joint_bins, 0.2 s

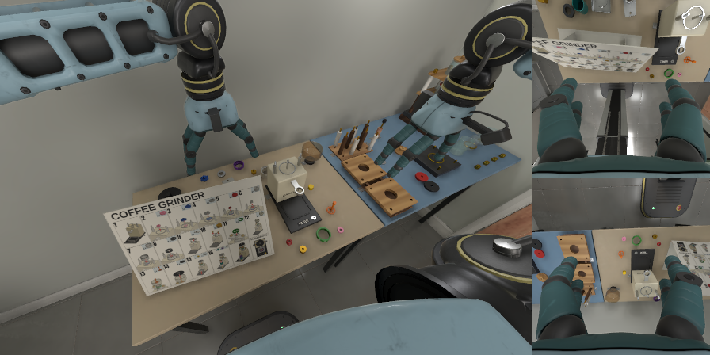R joints 53 118 -37 124 -65 97 106, 293 -434 1156, 0 0 -100, 0 100 0, 112, tips 19 -66 131, 19 66 131, -19 66 131, -19 -66 131. L joints 120 4 -100 77 -59 90 -19, 436 -57 1171, 0 0 -100, 0 -100 0, 112, tips 19 66 131, 19 -66 131, -19 -66 131, -19 66 131. Torso joints 758. Base. Head -22 50. Camera 124 -34 1454, 60 -23 -77, -37 -93 0

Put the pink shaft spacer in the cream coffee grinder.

128 128 128 128 128 128 129 255 128 128 128 128 128 128 128 128 128 128 128 128 128 129 128 129 128 128 128 255 128 128 128 128 128 128 128 128 128 128 128 128 128 130 102 131 128 128
